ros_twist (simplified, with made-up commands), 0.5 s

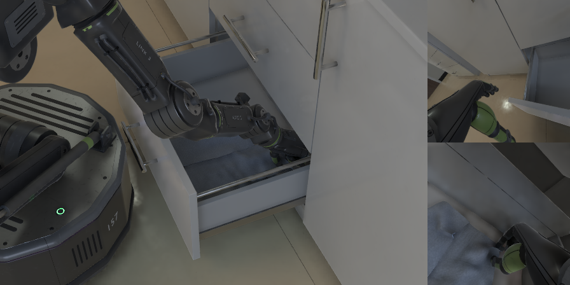R 340 -538 119, 0 1 -100, 70 -72 -1, 8, tips 15 30 125, 15 64 126, 6 43 74, -10 40 67, -21 39 60. L 358 -34 394, 0 0 -100, -100 0 0, 96, tips 15 12 123, 21 -106 124, 4 -106 125, -13 -107 122, -28 -104 102. Camera -762 -859 1420, 62 29 -73, 41 -91 -2

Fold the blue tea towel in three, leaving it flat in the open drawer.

right_twist: {linear: {x: -0.008, y: 0.010, z: 0.000}, angular: {x: 0.00, y: 0.00, z: 0.00}}
right_gripper: {position: 0.000}
right_thumb: {thumb_x: -0.001, thumb_y: 0.014, thumb_z: 0.000}
right_index: {index_x: 0.003, index_y: -0.021, index_z: 0.002}
right_middle: {middle_x: 0.000, middle_y: 0.000, middle_z: 0.000}
right_ring: {ring_x: 0.000, ring_y: 0.000, ring_z: 0.000}
right_little: {little_x: 0.000, little_y: 0.000, little_z: 0.000}
left_twist: {linear: {x: 0.000, y: 0.000, z: 0.000}, angular: {x: 0.00, y: 0.00, z: 0.00}}
left_gripper: {position: 0.096}
left_thumb: {thumb_x: 0.000, thumb_y: 0.000, thumb_z: 0.000}
left_index: {index_x: 0.000, index_y: 0.000, index_z: 0.000}
left_middle: {middle_x: 0.000, middle_y: 0.000, middle_z: 0.000}
left_ring: {ring_x: 0.000, ring_y: 0.000, ring_z: 0.000}
left_little: {little_x: 0.000, little_y: 0.000, little_z: 0.000}
